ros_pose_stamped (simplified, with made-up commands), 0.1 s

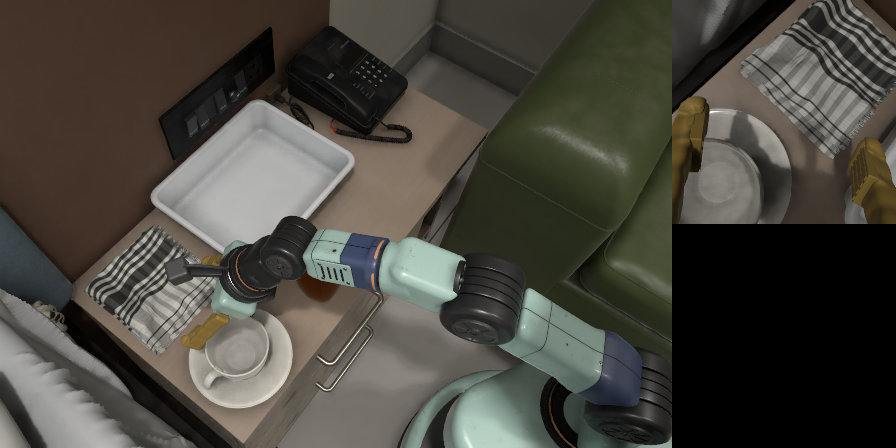R 387 400 101, 27 49 -83, 87 -49 0, 100. Camera 64 370 811, 45 -23 -86, -39 -92 4
pose: {position: {x: 0.3872, y: 0.3999, z: 0.1012}, orientation: {x: -0.826, y: -0.483, z: -0.251, w: 0.150}}
gripper: {position: 0.0996}

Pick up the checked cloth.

pose: {position: {x: 0.4225, y: 0.4123, z: 0.0782}, orientation: {x: -0.833, y: -0.435, z: -0.303, w: 0.158}}
gripper: {position: 0.0645}
